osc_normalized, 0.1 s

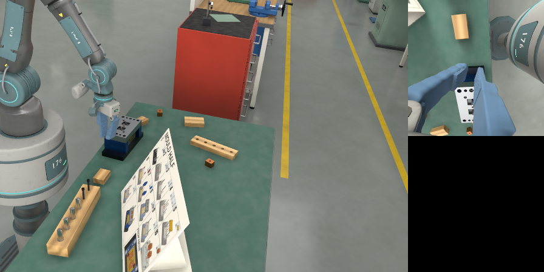R 349 29 126, -1 2 -100, -93 37 2, 18. Base. Camera 906 -1093 924, -14 83 -53, 97 23 11

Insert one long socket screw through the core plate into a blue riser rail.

[0.032, -0.174, -0.012, -0.004, -0.020, -0.116, 0.58, 0.000, 0.000, 0.000]
